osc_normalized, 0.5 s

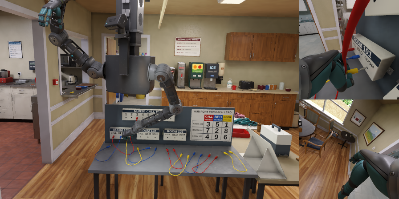R 470 -252 955, 0 0 -100, 100 0 0, 96, tips 15 -12 123, 21 106 124, 4 106 125, -13 107 122. L -230 -100 84, -48 -13 -87, -25 97 -1, 3, tips 18 -33 107, 19 -57 109, 6 -45 63, -10 -43 55. Base. Camera 1507 545 812, -95 -25 -19, -26 97 3

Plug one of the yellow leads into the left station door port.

[0.000, 0.000, 0.000, 0.000, 0.000, 0.000, -1.00, 0.000, 0.000, 0.000, 0.000, 0.000, 0.000, 0.000, 0.000, 0.000, 0.000, 0.000, 0.000, -0.055, -0.013, -0.047, 0.000, -0.002, 0.098, 0.99, 0.000, 0.000, 0.000, 0.000, 0.000, 0.000, 0.000, 0.000, 0.000, 0.000, 0.000, 0.000, 0.000, 0.000, 0.000]
